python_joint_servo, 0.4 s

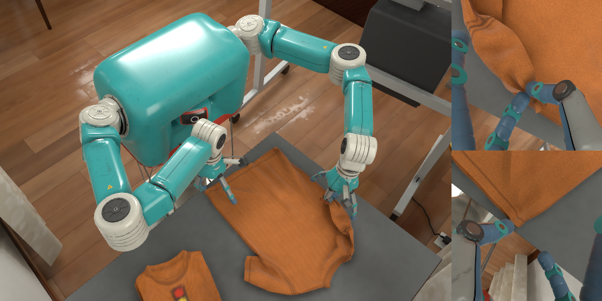R joints 96 46 -71 133 -81 87 18, 294 -103 871, 0 0 -100, -1 -100 0, 40, tips 0 -26 123, 95 0 110, 0 27 123, -95 0 110. L joints 95 39 -77 72 -79 84 -43, 560 114 866, -1 -11 -99, -9 -99 11, 0, tips 0 8 122, 76 0 122, 0 -5 119, -76 0 122. Torso joints 312. Base. Camera 760 -471 1841, -43 39 -81, 68 74 0
right.servo_j([1.667, 0.806, -1.241, 2.325, -1.416, 1.519, 0.306])
right.gripper.move(0.040)
right.move_thumb(0.000, -0.026, 0.123)
right.move_index(0.095, 0.000, 0.110)
right.move_middle(0.000, 0.027, 0.123)
right.move_ring(-0.095, 0.000, 0.110)
left.servo_j([1.665, 0.674, -1.343, 1.257, -1.381, 1.474, -0.745])
left.gripper.move(0.000)
left.move_thumb(0.000, 0.008, 0.122)
left.move_index(0.076, 0.000, 0.122)
left.move_middle(0.000, -0.005, 0.119)
left.move_ring(-0.076, 0.000, 0.122)
torso.move(0.312)
base.move(0.000, 0.000, 0.000)

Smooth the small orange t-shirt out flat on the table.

right.move_index(0.097, 0.000, 0.108)
right.move_middle(0.000, 0.026, 0.123)
right.move_ring(-0.097, 0.000, 0.108)
left.servo_j([1.611, 0.738, -1.285, 1.211, -1.320, 1.465, -0.932])
left.move_thumb(0.000, -0.004, 0.114)
left.move_middle(0.000, 0.009, 0.110)
